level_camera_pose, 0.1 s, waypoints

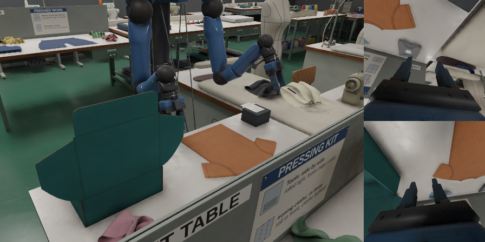R -3 549 992, 24 92 -32, 80 0 60, 40. L 488 455 1273, 37 87 -33, 66 0 75, 60. Base. Camera 724, 1 46 89, 100 -3 0
R499637498524592468580500560040 L622614568537587467566500575060 B500500500

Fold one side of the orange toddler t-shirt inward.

L622613568539586467566500576060 B502514504
